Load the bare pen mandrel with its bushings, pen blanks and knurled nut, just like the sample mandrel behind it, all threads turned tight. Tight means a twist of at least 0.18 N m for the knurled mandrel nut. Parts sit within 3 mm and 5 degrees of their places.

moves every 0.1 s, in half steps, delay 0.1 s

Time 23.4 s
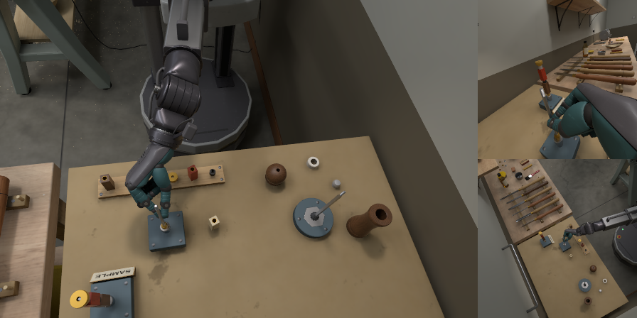C563 R475652294533566433410500456000t519541624i518550619m507533573r492529565l483531557e483623367

R504554486
R502544487
R502532487
R502524487
R503518489
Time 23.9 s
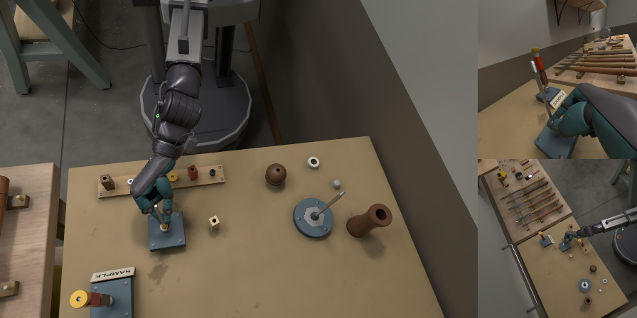C563 R475662294533566433410500456000t519541624i518550619m507533572r492529564l483531557e483632367

R504516486
R504518486
R504520486
R504524486t498520492i501491497
R504526486t498514495i501496499m500499500r499500500l500500502
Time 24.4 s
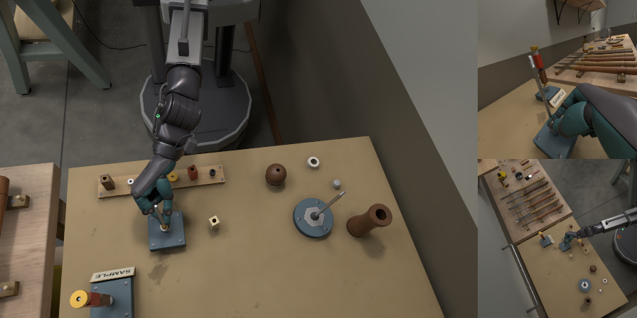C563 R475664294533566432410500456000t518542624i518549619m507533572r492529564l483531557e483634367

R504528486m500500503r499500502l501500504
Rt498516494m500500504r499500503l501500505
hold
Rm500500504r500501502l501501504
R508522485m501500503l500500502
R508512485t500509496i499501500m501500505r500500502l500500502
